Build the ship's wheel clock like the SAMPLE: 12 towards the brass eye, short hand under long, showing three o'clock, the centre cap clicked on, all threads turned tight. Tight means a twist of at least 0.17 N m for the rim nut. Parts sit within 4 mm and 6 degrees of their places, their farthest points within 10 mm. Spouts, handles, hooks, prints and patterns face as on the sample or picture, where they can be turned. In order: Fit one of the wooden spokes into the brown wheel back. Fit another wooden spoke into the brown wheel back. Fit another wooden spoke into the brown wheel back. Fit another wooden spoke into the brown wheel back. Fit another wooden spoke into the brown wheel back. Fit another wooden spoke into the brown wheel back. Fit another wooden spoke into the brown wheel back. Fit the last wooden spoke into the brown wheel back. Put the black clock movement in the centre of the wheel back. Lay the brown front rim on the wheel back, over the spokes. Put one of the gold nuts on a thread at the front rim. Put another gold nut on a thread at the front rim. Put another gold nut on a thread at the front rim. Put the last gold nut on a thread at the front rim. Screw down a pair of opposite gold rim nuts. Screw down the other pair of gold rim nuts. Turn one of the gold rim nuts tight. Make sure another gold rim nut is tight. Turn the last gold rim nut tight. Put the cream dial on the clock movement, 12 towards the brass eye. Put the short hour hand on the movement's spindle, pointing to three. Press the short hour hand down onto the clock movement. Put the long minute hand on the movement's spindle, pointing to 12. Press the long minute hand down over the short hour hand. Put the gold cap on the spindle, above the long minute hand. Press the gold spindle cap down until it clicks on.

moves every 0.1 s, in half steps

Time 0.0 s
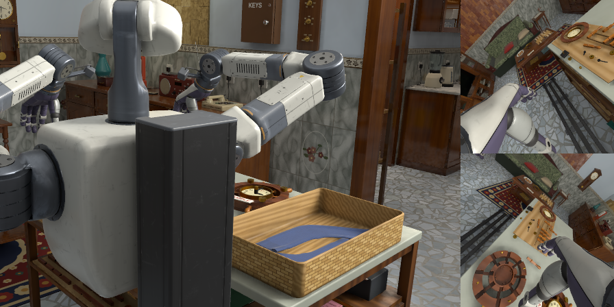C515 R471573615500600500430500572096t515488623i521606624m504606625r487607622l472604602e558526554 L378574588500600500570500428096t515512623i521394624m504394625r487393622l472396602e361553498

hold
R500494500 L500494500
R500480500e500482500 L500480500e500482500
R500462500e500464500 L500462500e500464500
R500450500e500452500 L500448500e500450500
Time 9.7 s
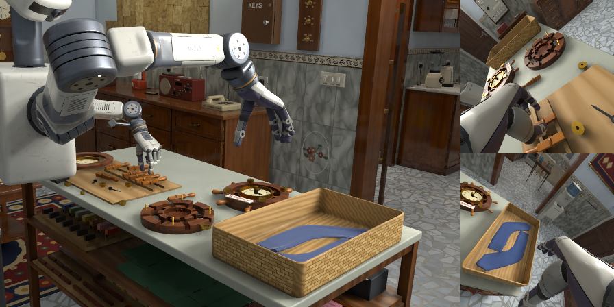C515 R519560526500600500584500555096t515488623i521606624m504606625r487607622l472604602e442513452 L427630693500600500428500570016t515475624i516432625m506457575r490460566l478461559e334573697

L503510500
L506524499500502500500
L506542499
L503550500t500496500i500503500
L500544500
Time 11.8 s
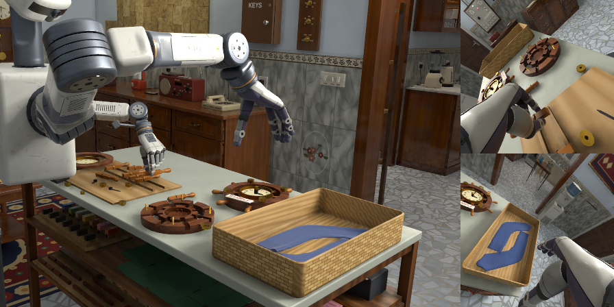C515 R519560527500600500584500555096t515488623i521606624m504606625r487607622l472604602e442513453 L433629685501600500440500580002t515465624i516440625m507456568r490460560l479460554e339575697

L564482398498544499500
L567494392498544499500m500500497r500499497l500499498
L568498390500544500500
L566500389498544499500m500500497l500499498
L568500390500546497500
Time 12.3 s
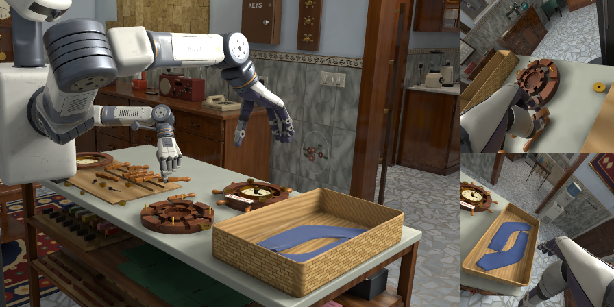C515 R519560527500600500584500555096t515488623i521606624m504606625r487607622l472604602e442513453 L448628662501600499470501595002t515465624i516440625m507456564r490459557l478459552e364582694

L565502391500546497500m500499498r499499499l500499499e614512461
L567500392498544499500e616504452
L567498392498544499500
L565500393498542499500r500498499
L567500392498544499500
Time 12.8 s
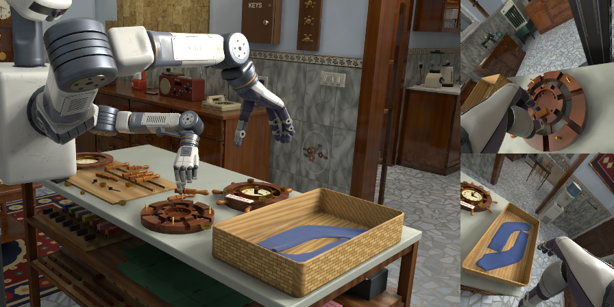C515 R519560527500600500584500555096t515488623i521606624m504606625r487607622l472604602e442513453 L467628632502600497512502599002t515465624i516440625m507455563r490457556l478458551e393584682

L565500393498542499500
L562500398500542497500
L548508421500534497500
L529518451501524498500e549488442
L512522482500512500500
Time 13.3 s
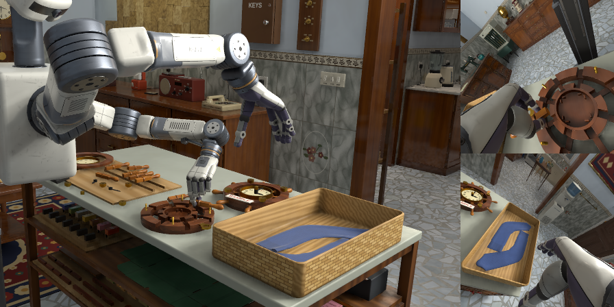C515 R519561526500600500584500555096t515488623i521606624m504606625r487607622l472604602e442513453 L479631613501600497541502591002t515465624i516440625m507455563r490457555l478458551e415582661

L504512495
hold
hold
hold
L502504501505500497500
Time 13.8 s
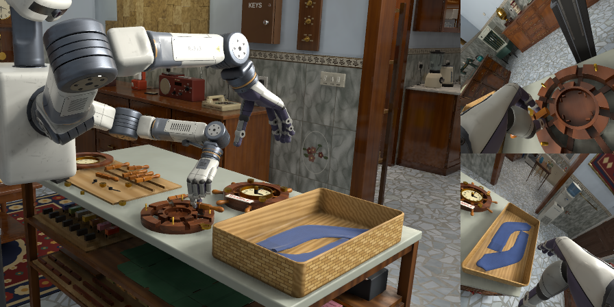C515 R519560526500600500584500555096t515488623i521606624m504606625r487607622l472604602e442513453 L480631613502600496542503591002t515465624i516440625m507455563r490457555l478458551e416582660

L502508501512502494500
L500512500520504491500
L500516497524504489500
L501520496527504486500
L498520496527504486500
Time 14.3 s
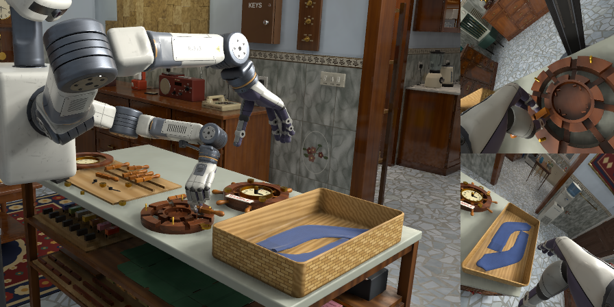C515 R519560526500600500584500555096t515488623i521606624m504606625r487607622l472604602e442513452 L480635613511598515544482588002t515465624i516440625m507455563r490457555l478458551e417580660

L498518496523504488500
L498518499515502491500
L500518497
L500516497
L498510496
